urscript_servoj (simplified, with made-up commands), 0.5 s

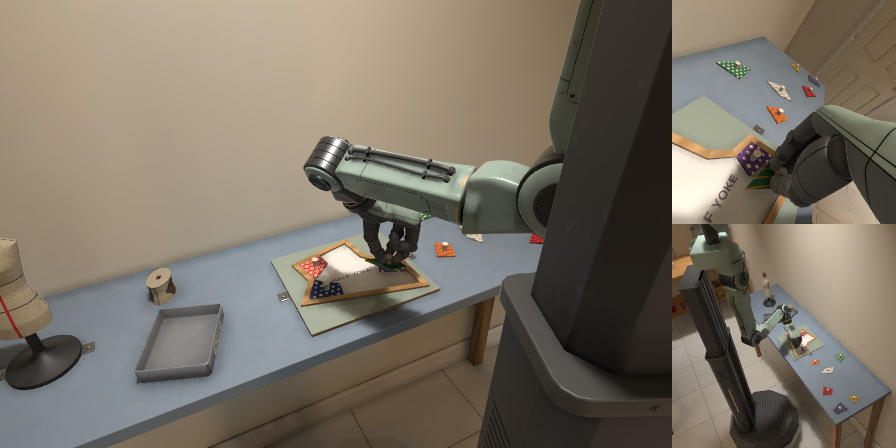R joints -54 -5 95 -33 -107 115, 350 175 70, 1 1 -100, 41 -91 -1, 4, tips 20 42 148, 31 64 150, 8 68 150, -13 48 77. Torso joints 831. Base. Camera -335 251 552, 86 3 -51, 1 -100 -5
servoj([-0.9463, -0.0889, 1.6611, -0.5769, -1.8681, 2.0079])
rq_move(246)
set_thumb([0.020, 0.042, 0.148])
set_index([0.031, 0.064, 0.150])
set_middle([0.008, 0.068, 0.150])
set_ring([-0.013, 0.048, 0.077])
set_torso([0.831])
set_base([0.000, 0.000, 0.0000])

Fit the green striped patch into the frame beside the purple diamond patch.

servoj([-0.8839, -0.0826, 1.5771, -0.5457, -1.8501, 2.1116])
rq_move(250)
set_thumb([0.020, 0.044, 0.148])
set_index([0.031, 0.063, 0.149])
set_middle([0.008, 0.067, 0.149])
set_base([0.000, 0.000, 0.0001])
